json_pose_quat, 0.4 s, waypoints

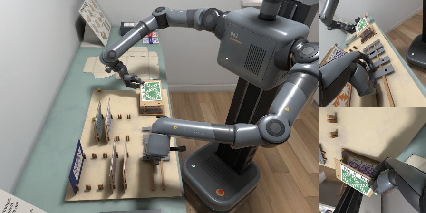R 368 -393 103, -64 76 -11, -2 -16 -99, 0, tips 17 38 123, 24 54 124, 6 52 124, -14 42 57. L 560 -12 34, 0 0 -100, 39 92 0, 13, tips 17 -26 108, 26 -66 109, 6 -44 75, -13 -40 67. Base. Camera 924 459 814, -48 -59 -65, -80 60 3
{"right": {"position": [0.368, -0.393, 0.103], "rotation": [0.613, -0.714, -0.211, 0.265], "gripper": 0.000, "thumb": [0.017, 0.038, 0.123], "index": [0.024, 0.054, 0.124], "middle": [0.006, 0.052, 0.124], "ring": [-0.014, 0.042, 0.057]}, "left": {"position": [0.560, -0.012, 0.034], "rotation": [0.001, -0.197, -0.980, 0.001], "gripper": 0.013, "thumb": [0.017, -0.026, 0.108], "index": [0.026, -0.066, 0.109], "middle": [0.006, -0.044, 0.075], "ring": [-0.013, -0.040, 0.067]}, "base": [0.000, 0.000, 0.000]}

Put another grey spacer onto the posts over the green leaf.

{"right": {"position": [0.367, -0.392, 0.089], "rotation": [0.611, -0.721, -0.217, 0.246], "thumb": [0.020, 0.062, 0.111], "index": [0.023, 0.042, 0.119], "middle": [0.006, 0.039, 0.117], "ring": [-0.013, 0.042, 0.057]}, "left": {"position": [0.559, -0.013, 0.020], "gripper": 0.012, "index": [0.025, -0.066, 0.109]}}
